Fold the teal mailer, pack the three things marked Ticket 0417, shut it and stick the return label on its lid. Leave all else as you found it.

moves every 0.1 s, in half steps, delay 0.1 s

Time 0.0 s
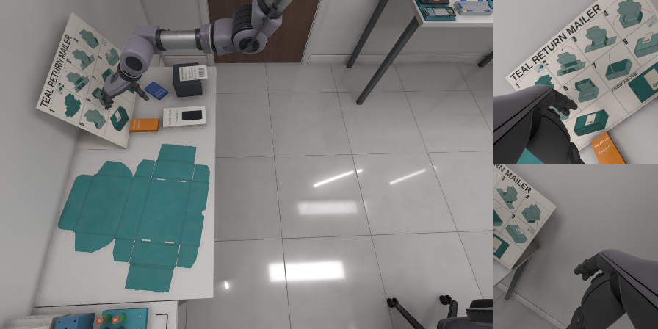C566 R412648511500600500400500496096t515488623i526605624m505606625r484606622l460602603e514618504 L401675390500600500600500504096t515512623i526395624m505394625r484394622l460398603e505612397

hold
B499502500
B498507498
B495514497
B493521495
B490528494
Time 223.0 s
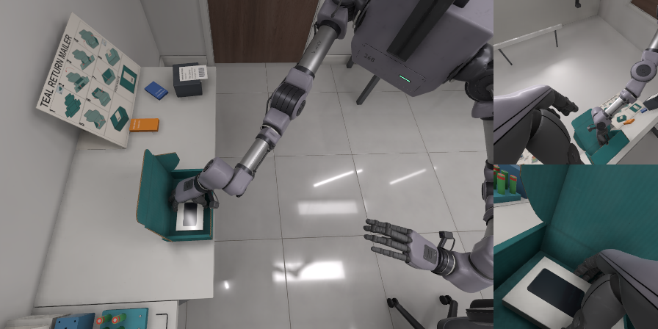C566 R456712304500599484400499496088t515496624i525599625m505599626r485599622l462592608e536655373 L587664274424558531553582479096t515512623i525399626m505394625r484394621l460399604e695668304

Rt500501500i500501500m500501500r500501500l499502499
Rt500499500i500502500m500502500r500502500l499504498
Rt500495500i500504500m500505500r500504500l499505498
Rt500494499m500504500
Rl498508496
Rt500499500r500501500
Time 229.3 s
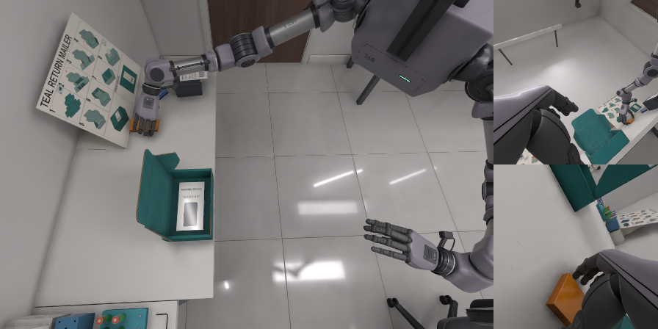C566 R408713389459591498504500400078t515501624i525594625m505594625r485594622l462593607e502657429 L587664274424558531553582479096t515512623i525399626m505394625r484394621l460399604e695668304

hold
hold
R500502502
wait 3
Rt500505500i500495500m500496500r500497500l501497501
Rt500508500i499492500m500493500r501493500l501494502
Rt500511500i499489500m500490500r501491500l502492501
Rt500511500i499488500m500490500r501490500l502491501
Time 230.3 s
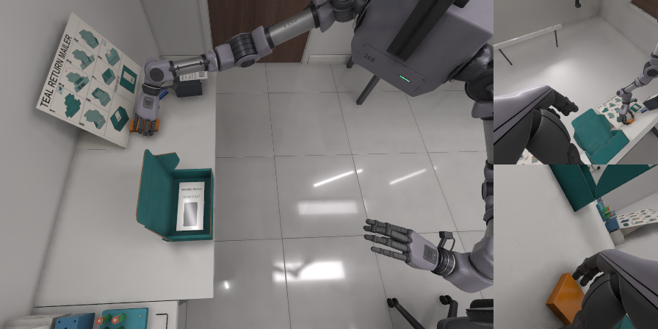C566 R408713389459591498504499400068t515506624i524589625m505589625r485589622l463589609e502657429 L587664274424558531553582479096t515512623i525399626m505394625r484394621l460399604e695668304

Rt500510500i499488500m500489500r501490500l502490500
Rt500503500i499494500m500495500r500495500l501496500
Rt500499500i500500501m500501500r500495500l501496500
Rt501518497i499492499m500497499
Rt503536491i499483497m500491498r500497500
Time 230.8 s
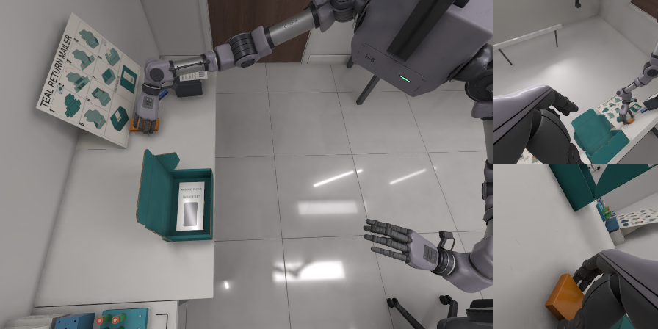C566 R408713389459591498504500400053t515513624i524581625m505581625r486578622l466578610e502657429 L587664274424558531553582479096t515512623i525399626m505394625r484394621l460399604e695668304

R500502500t504546484i498475495m500486497
Rt504542485
Ri498473494m500482496r500497500l501497500
Rt505537488i498475495m500483496
R500502500t505531491i498478496m500485497r500497500
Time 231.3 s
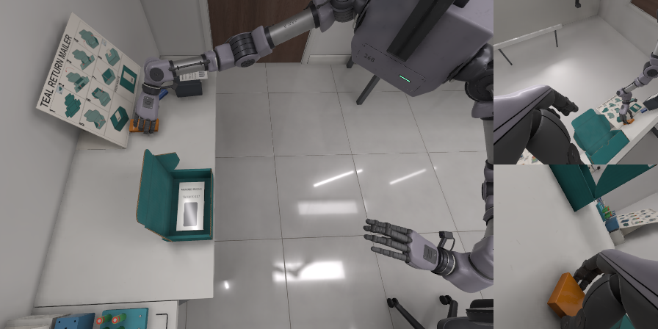C566 R408713389459591498504500400048t514519624i524581625m505582625r487575622l466575610e502657429 L587664274424558531553582479096t515512623i525399626m505394625r484394621l460399604e695668304

Rt504526494i498482497m500488498
Rt504521496i499485498m500490498
Rt503518497i499487499m500491499
Rt503516497i499488499m500491498
hold
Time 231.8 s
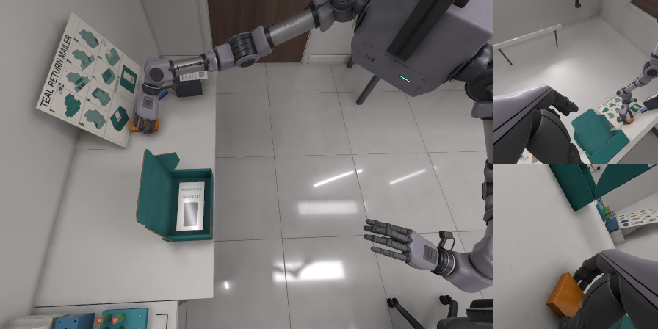C566 R407713389459591498504499400049t515516624i524580625m505581626r487573622l466574610e502657429 L587664274424558531553582479096t515512623i525399626m505394625r484394621l460399604e695668304

Rt502521496i499486498m500491498
R500494500t502526494i499483497m500490498
R500482500t502529493i499482497m500489498
R500464500
R498448500
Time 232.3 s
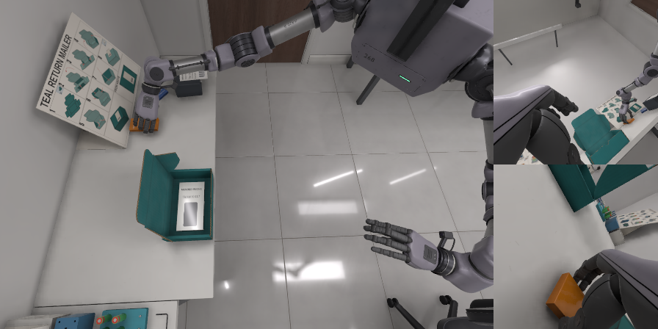C566 R408710389459591498504500400049t515517624i523580625m505580625r487573622l466574610e502658430 L588664274424558531553582479096t515512623i525399626m505394625r484394621l460399604e695668304

R506436497500502500500t503528494
R519428493500504500500
R542440483500508500500t503526494i499484498
R570460469500514500500t503524495i499485498m500490498
R591478461500516498500t503523495
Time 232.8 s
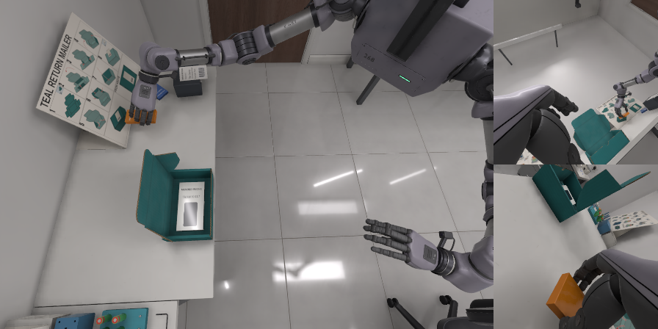C566 R414694386459591500499500400049t515517624i523580625m505580625r487573622l466574610e506666439 L587664274424558531553582479096t515512623i525399626m505394625r484394621l460399604e695668304

R599488458500518498500t503522495i499486498
R596490456500518500500m500491498
R596490454500518500500
R598490454500518498500t502524495i499485498m500490498
R596490454500518498500t502525495i499484498
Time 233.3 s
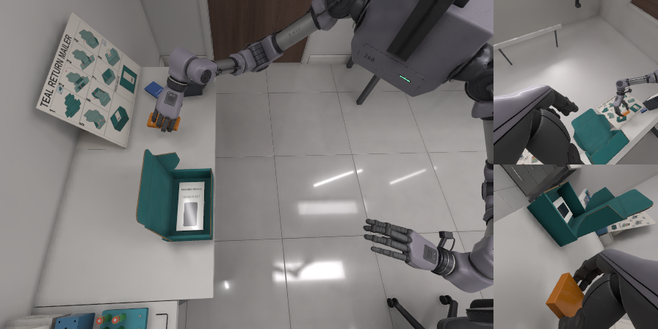C566 R439690375459591507483500402049t516516624i523580625m505580625r487573622l466574610e520681440 L587664274424558531553582479096t515512623i525399626m505394625r484394621l460399604e695668304

R591490449500518500500t503526494
R585492436500520500500
R570494422500522498500t503525494
R558496408500524498500
R545498400502524500500
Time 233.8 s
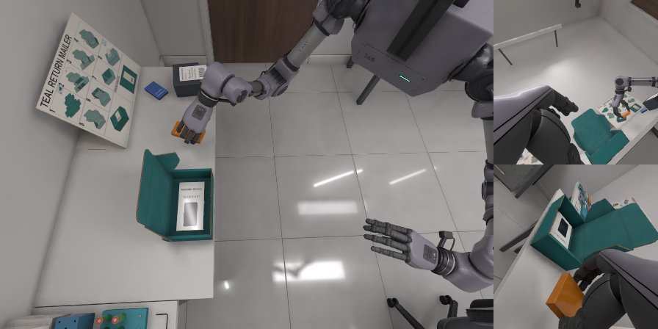C566 R461688360462592514464499407049t516517624i523580626m505580625r487573622l466574610e539690412 L588664274424558531554582479096t515512623i525399626m505394625r484394621l460399604e695669304

R534498395502522500500
R527498392502522500500
R523500391502522502500
R515502394502520502500t502524495
R503506402500516502500
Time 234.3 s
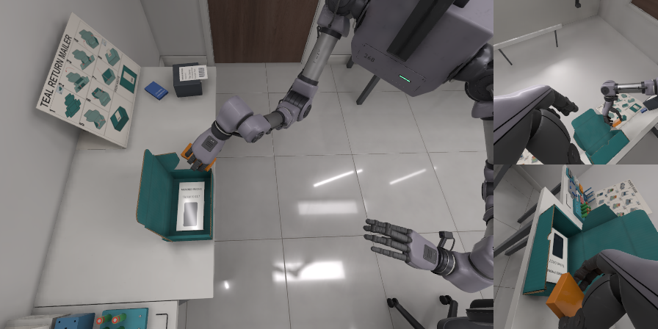C566 R470688333466592522445500417049t516517624i523580626m505580625r487573622l466574610e552680385 L587664274424558531553582479096t515512623i525399626m505394625r484394621l460399604e695669304

R489508409500514502500
R477510419500512502500
R471512422498512500500
R467514422498510500500t502523495i499485498
R474510441500506500500
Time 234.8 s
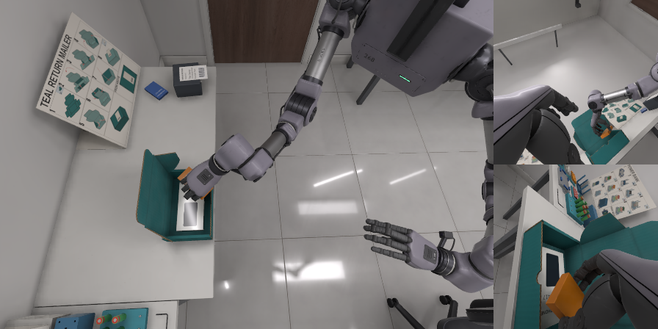C566 R465691311470591527434500425049t515516624i523580626m505580625r487573622l466574610e546664373 L587664274424558531553582479096t515512623i525399626m505394625r484394621l460399604e695668304

R487504470
R497502494498500502500
hold
hold
R486512498
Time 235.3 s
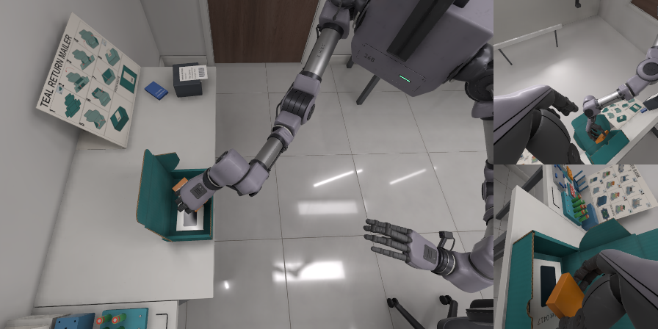C566 R463692305470591527432500426049t515516624i523580626m505580625r487573622l466574610e544660371 L588664274424558531554582479096t515512623i525399626m505394625r484394621l460399604e695668304

R476526500500498500500
R474536504
R482540503
R490546500
R496544499
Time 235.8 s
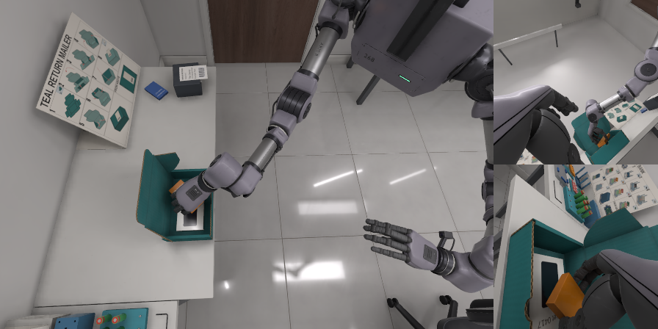C566 R458700306470591527433500426049t515516624i523580626m505580625r487573622l466574610e540658372 L587664274424558531553582479096t515512623i525399626m505394625r484394621l460399604e695668304

R500536500
R500526502
R500518500
R500514500
hold
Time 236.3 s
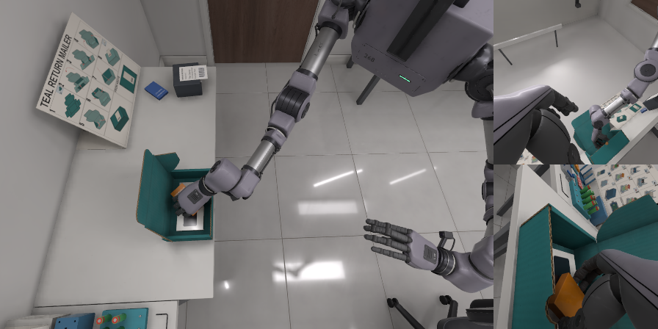C566 R458708306470591527433500426049t515516624i523580626m505580625r487573622l466574610e540658372 L587664274424558531553582479096t515512623i525399626m505394625r484394621l460399604e695668304

hold
hold
Rt501512498i499493499m500495499
Rt500499500i500499500m500499500
Ri500501500m500501500r500501500l500501500
hold
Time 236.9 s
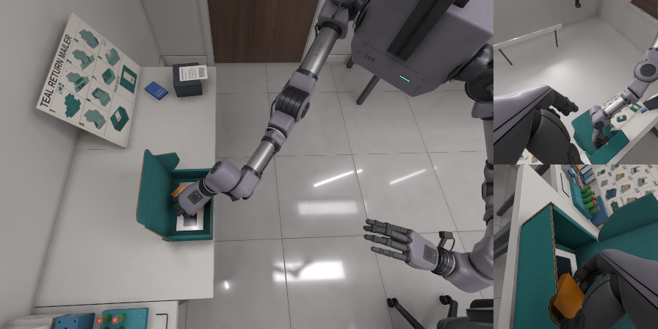C566 R458708306469591527433499426053t515513624i524581625m505582626r487573622l466574610e540658372 L587664274424558531553582479096t515512623i525399626m505394625r484394621l460399604e695668304

R500502500t500501500i500502500m500502500r500502500l500502500
Ri500502500r500502500l500502500
Rt500497500i501506500m500505500r500505500l499505500
Rt500492500i501510500m500506500r499510500l498511500
Ri501511500m500504500r499511500
Rt500496500i501509500m500501500
Rt500501500m500499500
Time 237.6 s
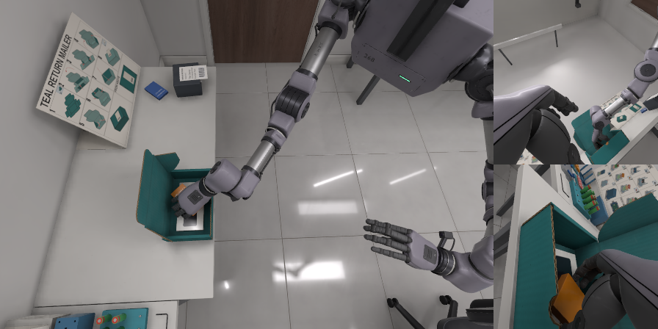C566 R458708305469591527433499426068t515506624i524591626m505587626r486586622l464586610e540658372 L587664274424558531553582479096t515512623i525399626m505394625r484394621l460399604e695668304

hold
Rt500501500i500501500
Ri500500499
R500494500i500499500
R500482500i500499500
R502462500i500497500
R504444499i500496500
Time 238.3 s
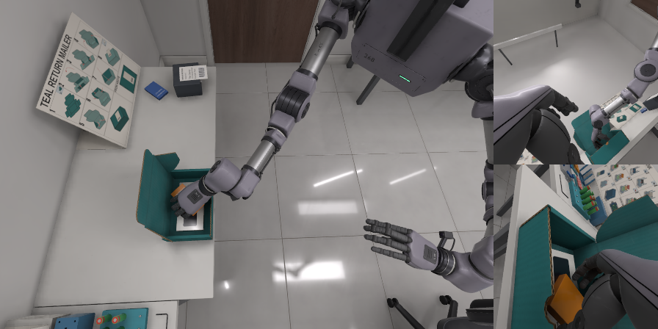C566 R458705306469591527433500426066t515507624i524590625m505587626r486586622l464586610e540658372 L587664274424558531553582479096t515512623i525399626m505394625r484394621l460399604e695668304

R509434507i500496500
R518430521500500498500
R529444542
R538468563499498496500
R543486578499498496500
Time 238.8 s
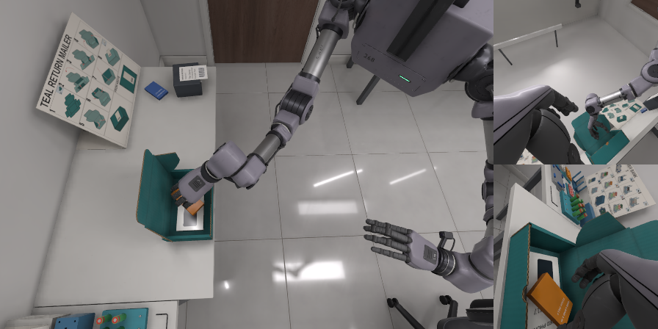C566 R464689313470592526434499425064t515507624i524587625m505587626r486587622l464586610e546667375 L587664274424558531553582479096t515512623i525399626m505394625r484394621l460399604e695668304

R540492585499500496500
R527496591497500494500
R508496600497500492500
R489498607497500492500
R477498607497498492500
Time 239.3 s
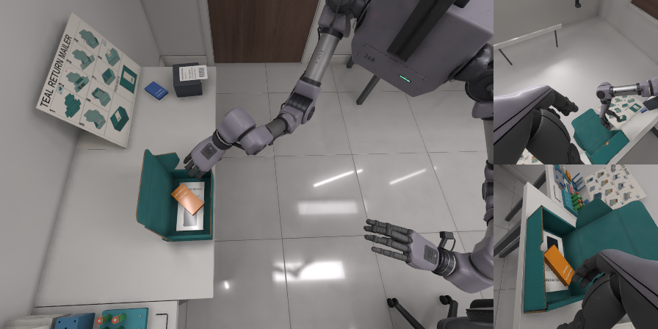C566 R469688338474594522434499425064t515507624i524587625m505586626r486587622l464586610e550682389 L588664274424558531553582479096t515512623i525399626m505394625r484394621l460399604e695668304

R470500606497498492500
R467500607497498492500
R462502605495500493500
R458502602495500495500
R451502597497500494500
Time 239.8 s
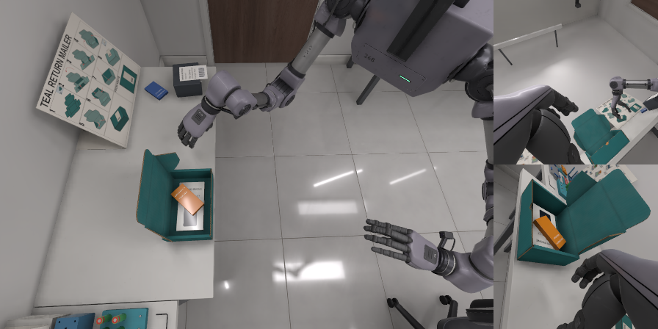C566 R460688365479596517436500423064t515507624i524587625m505587626r486587622l464586610e535689416 L587664274424558531553582479096t515512623i525399626m505394625r484394621l460399604e695668304

R444504592497498494500
R437504589
R435504587495500497500
R433504588495500497500
R433506588495500497500
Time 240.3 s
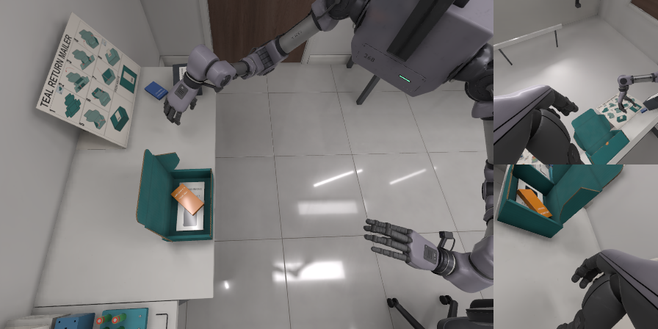C566 R444689389483597515437500423064t515507624i524587625m505586626r486587622l464586610e519679450 L588664274424558531553582479096t515512623i525399626m505394625r484394621l460399604e695668304

R431506586495500497500
R431506586495498497500
R434504583497498496500
R434504583497500496500
R433506586495500497500
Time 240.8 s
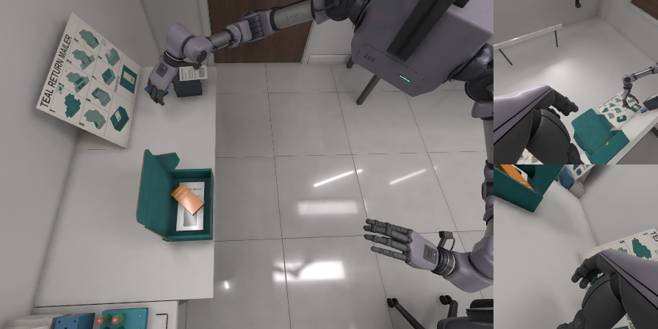C566 R426691411486598512437501422064t515507624i524587625m505586626r486587622l464586610e511661471 L588664274424558531553582479096t515512623i525399626m505394625r484394621l460399604e695668304

R432506584
R434506583498500498500
R436510581498500498500
R448526565498500498500
R470552537
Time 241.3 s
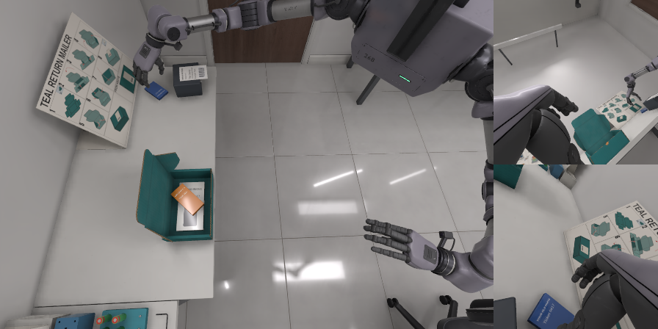C566 R409694432489599508438500422064t515507624i524587625m505586626r486587622l464586610e506654470 L587664274424558531553582479096t515512623i525399626m505394625r484394621l460399604e695668304

R488556514
R498532502
hold
hold
hold
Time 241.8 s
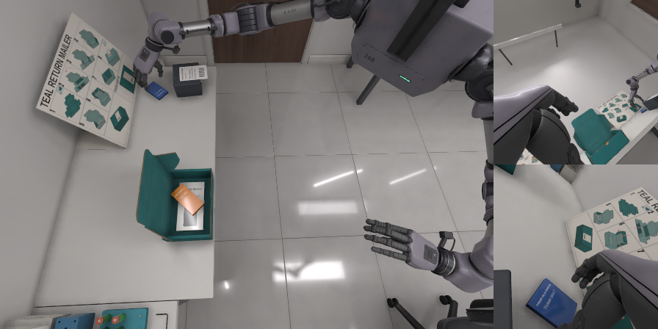C566 R408701434489599509438500422064t515507624i524587625m505586626r486587622l464586610e506656466 L587664274424558531553582479096t515512623i525399626m505394625r484394621l460399604e695668304

R503518493t500497500i500503500m500503500r500503500l500502500
R504534489
R504540489t500497500m500503500r500503500l499503499
R503534491
R499526496
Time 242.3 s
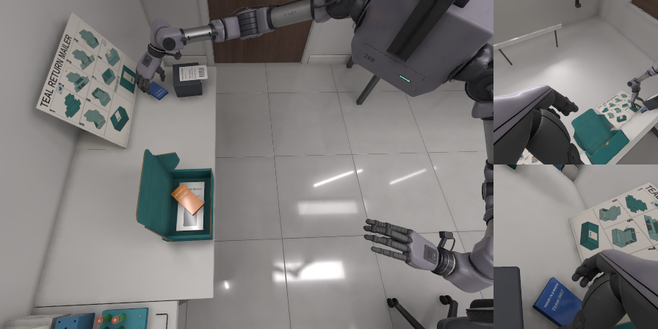C566 R409708432489599509438500422070t515504624i524589625m505590626r485590622l463589609e507659464 L588664274424558531553582479096t515512623i525399626m505394625r484394621l460399604e695668304

R500522498
R500522500
R500522500
R500514500
hold
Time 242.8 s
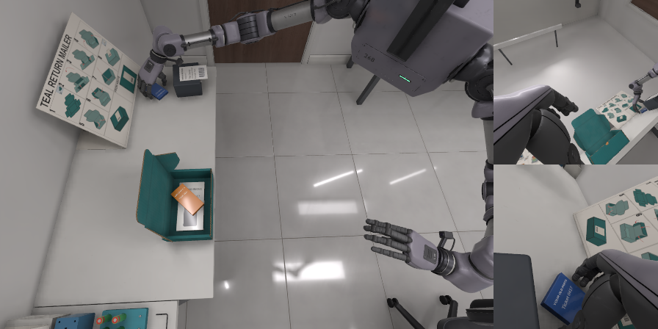C566 R408714432489599509438500422070t515504624i524589625m505590626r485590622l463590609e507661461 L587664274424558531553582479096t515512623i525399626m505394625r484394621l460399604e695668304

hold
Rt500503500i500496500m500497500r500497500l501494501
Rt500507500i499492500m500493500r501494500l502491501
Rt500510500i499489500m500490500r501491500l502489500
Rt500511500i499489500m500489500r501490500l501496500
Rt500505500i500497500m500499500l501497500
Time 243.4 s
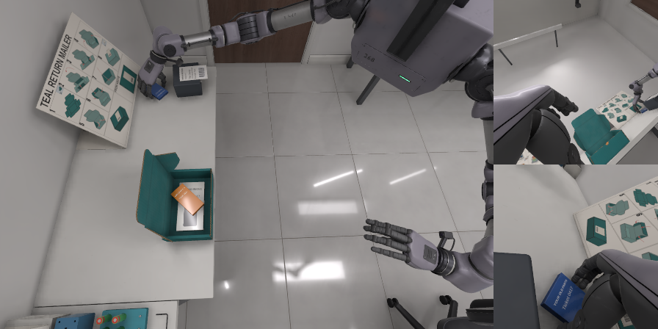C566 R408713432489599509438500422055t515512624i524581625m505582626r486582622l465579609e507661461 L587664274424558531553582479096t515512623i525399626m505394625r484394621l460399604e695668304

Rt501520497i499490499m500496499r500495500l500498500
Rt503538490i499481497m500491497
Rt504545484i498475494m500487496r501493499
Rt504542485
Rt504541486i498473494m500484496l501497500
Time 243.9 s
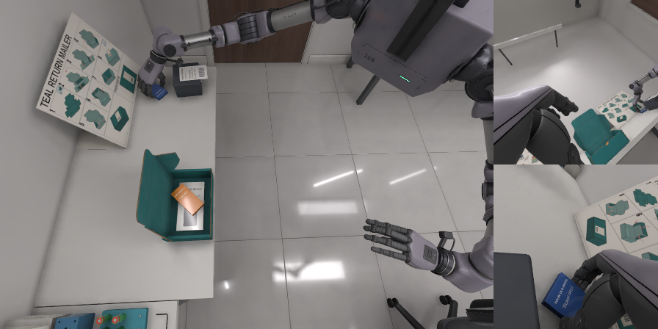C566 R408713432488599509438500422048t514518624i523580625m505581625r487577622l466577609e507661461 L587664274424558531553582479096t515512623i525399626m505394625r484394621l460399604e695668304

Rt504536489i498476496m500485497l501496500
Rt503531492i498480497m500488498r500495499
Rt503524494i499484497m500491498r500497500
Rt502517497i499488499m500493499r500498500
Rt502513498i499491499m500494499
Rt502512499r500499500
R502496500t502514498i499490499m500493499
R502484500t502521496i499487498m500492498r500499500
R500464500t503527494i499484497m500491498r500498500
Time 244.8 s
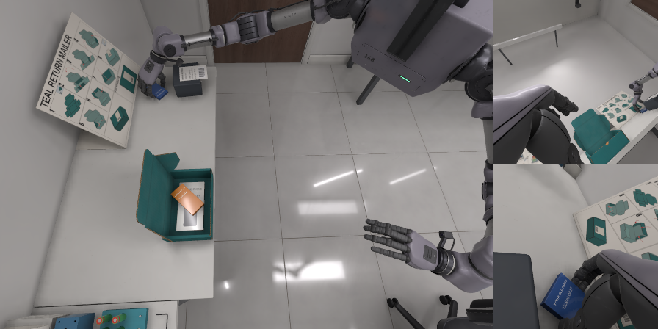C566 R409713432489599509438500422050t515514624i523579626m505579626r487575621l466573609e507661462 L587664274424558531553582479096t515512623i525399626m505394625r484394621l460399604e695668304

R498444500t503529494
R503432495i499484497m500491498
R515430481r500497500
R532442460500504498500t502527494
R551462437500506498500t502526495i499485498
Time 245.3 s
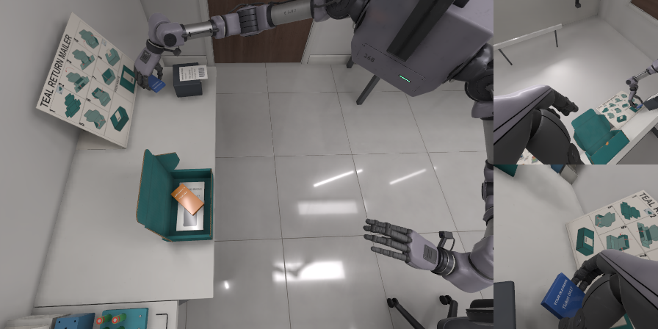C566 R411697430489599509437500422049t515515624i523579625m505579626r487575622l466573609e507656469 L587664274424558531553582479096t515512623i525399626m505394625r484394621l460399604e695668304

R562480421500508500500t502525495i499486498
R568490416500508500500
R568492416498508498500t502523495m500492498
R568492416498508498500i499487498
R567490414500508500500
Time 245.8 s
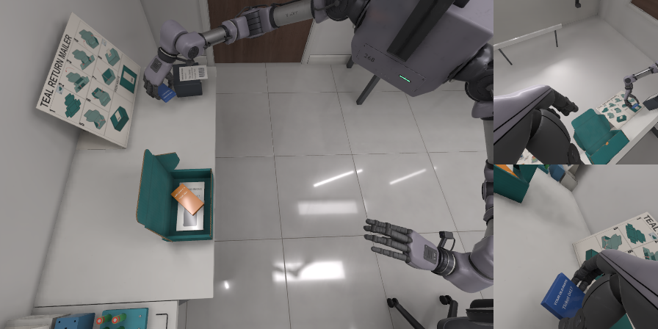C566 R428692409490599510432500427049t515515624i523579626m505579626r487575622l466573609e513665468 L587664274424558531553582479096t515512623i525399626m505394625r484394621l460399604e695668304

R565492415500508500500i499486498
R567492414500508498500
R569492414500508498500
R567490414500508500500
R567490414500508500500
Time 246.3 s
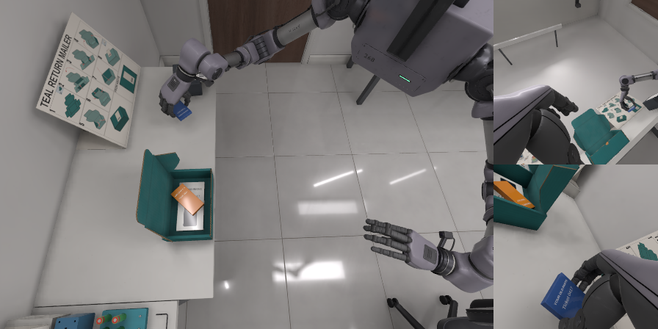C566 R445690386490599510426499433049t515515624i523579626m505579626r487575622l466573609e521682444 L587664274424558531553582479096t515512623i525399626m505394625r484394621l460399604e695669304

R563492413502508500500
R558494410502508498500
R553496404502510498500
R547498399502512500500
R538498399500512500500
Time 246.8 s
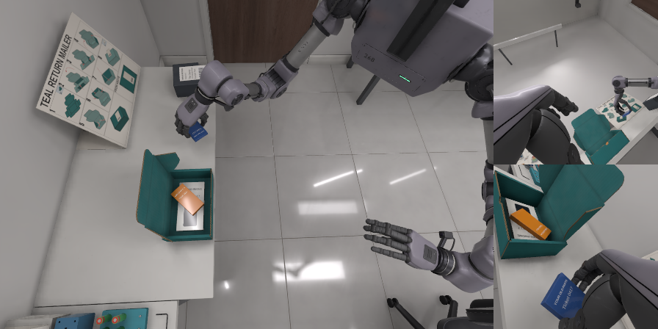C566 R461688362492599511420500440049t515515624i523579626m505579626r487575622l466573609e537687409 L587664274424558531553582479096t515512623i525399626m505394625r484394621l460399604e695669304

R532500398500514500500
R528500398500514500500
R526500395500514502500
R516502396500514502500
R501506403500512500500
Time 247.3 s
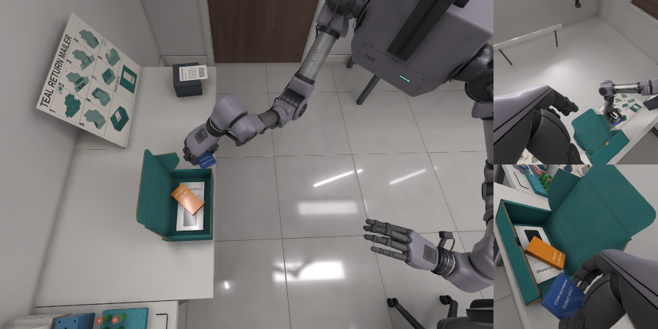C566 R469688335493599512413500451049t515515624i523579626m505579626r487575622l466573609e548678384 L587664274424558531553582479096t515512623i525399626m505394625r484394621l460399604e695669304

R484510411500512500500
R469512422500510502500
R462512429498508502500
R457514434498506500500
R463510449498506500500
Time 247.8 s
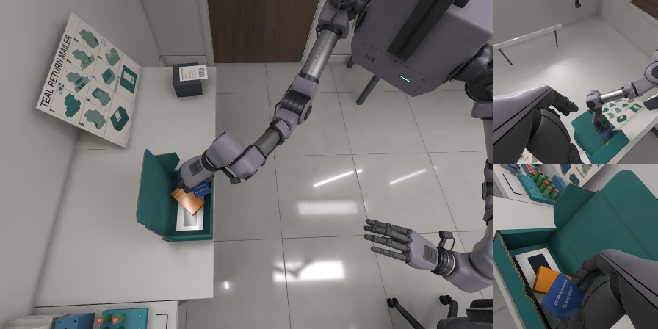C566 R464691313494599513409500459049t515515624i523579626m505579626r487575622l466573609e541660373 L587664274424558531553582479096t515512623i525399626m505394625r484394621l460399604e695668304

R480504477
hold
hold
hold
hold
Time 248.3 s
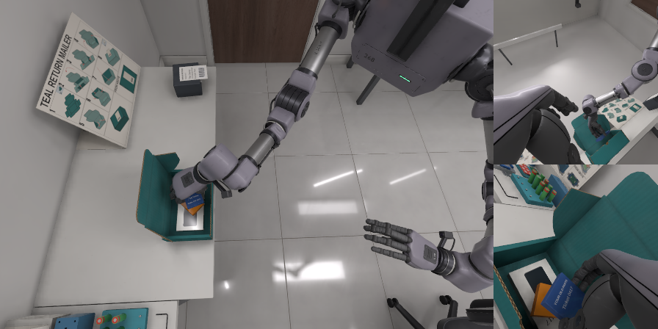C566 R460692309495599513408500461049t515515624i523579626m505579626r487575622l466573609e539656371 L588664274424558531554582479096t515512623i525399626m505394625r484394621l460399604e695668304

hold
R498500500
hold
hold
R500500498
hold
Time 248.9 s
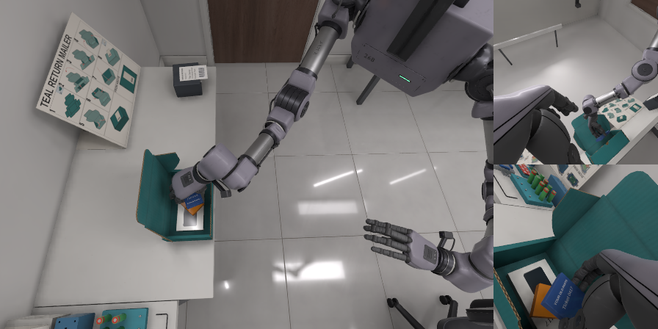C566 R460692308494599513408500461049t515515624i523579626m505579626r487575622l466573609e539656371 L587664274424558531553582479096t515512623i525399626m505394625r484394621l460399604e695668304

R498502500
R486512498
R471526497500502500500
R471536497
R477540498
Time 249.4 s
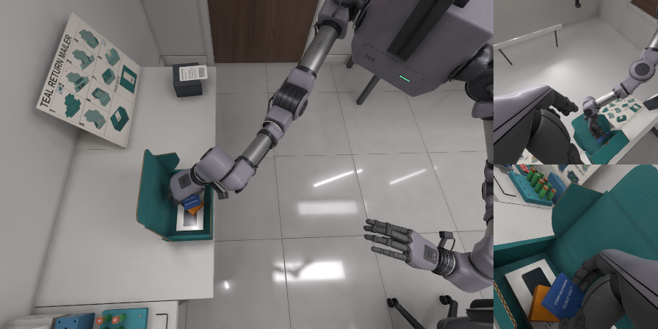C566 R456696308495599513408500462049t515515624i523579626m505579626r487575622l466573609e535651371 L587664274424558531553582479096t515512623i525399626m505394625r484394621l460399604e695668304

R490540500
R496534501
R500524500
R500516500
R500510500
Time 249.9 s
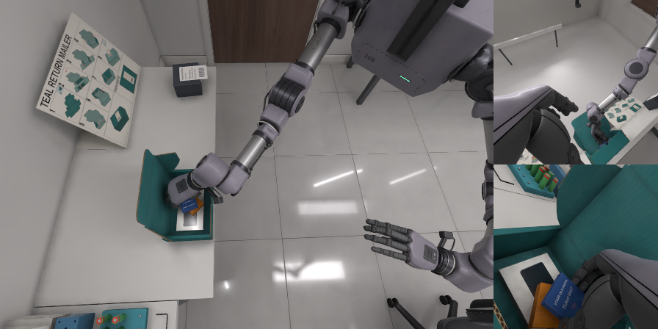C566 R454704308495599513408500462049t515515624i523579626m505579626r487575622l466573609e533649371 L587664274424558531553582479096t515512623i525399626m505394625r484394621l460399604e695668304

hold
hold
Rt502519497i500490499m500494499r500499500 L482502515514494498500t500494502i500499500m500502500r500503500l500502501
Rt500506500i500496500m500498500 L464502528526490496500t500490502i500502500m500505500r501506500l501504502
Rt500499500i500501500m500501500r500501500 L455504536532488495500t500488501i499506500m500508500r501509500l501506503
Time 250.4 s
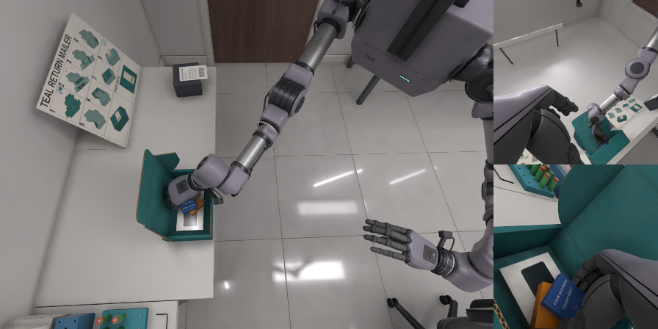C566 R454705307494599513408500462049t515515624i523579626m505579626r487575622l466573609e533649371 L585664276424557533555582485096t515509624i525399626m505395625r484396621l461401605e694672306

R500500500l500501500 L455502536532486495500t500491500i499509499m500510500r501510500l501504502
R500490500i500501500m500501500r500502500l500502500 L459502535530486495500t499498499i500502499m500505500r501506500l501505502
R500474502t500500499i500501500m500501500r500502500 L459502535532486497500t499498500i500502500m500505500r500505500
R502454502t500498500i500503500m500503500r500504500l499504500 L457502535532486497500t500497500i500501500m500501500
R510438498t500493500i501506500m500506500r499508500l498508500 L455502536532486495500t500489500i500507500m500503500
